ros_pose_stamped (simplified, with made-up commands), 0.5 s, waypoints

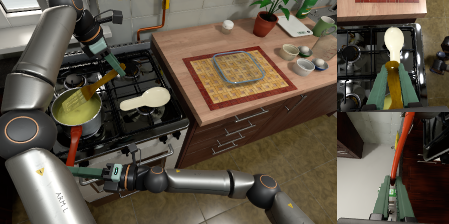R 265 417 132, -6 100 -4, 0 -4 -100, 11. L 571 360 231, 19 -35 -92, -84 -53 3, 21. Camera 131 184 673, 57 0 -82, 13 -99 9
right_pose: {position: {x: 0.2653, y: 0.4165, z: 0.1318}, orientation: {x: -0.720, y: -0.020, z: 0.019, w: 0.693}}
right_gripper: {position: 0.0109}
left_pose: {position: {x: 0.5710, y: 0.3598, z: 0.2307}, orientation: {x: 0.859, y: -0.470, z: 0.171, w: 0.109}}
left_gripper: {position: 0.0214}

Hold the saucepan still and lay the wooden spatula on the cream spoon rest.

right_pose: {position: {x: 0.2652, y: 0.4164, z: 0.1320}, orientation: {x: -0.720, y: -0.022, z: 0.016, w: 0.693}}
right_gripper: {position: 0.0000}
left_pose: {position: {x: 0.5619, y: 0.3479, z: 0.2351}, orientation: {x: 0.839, y: -0.512, z: 0.149, w: 0.111}}
left_gripper: {position: 0.0000}
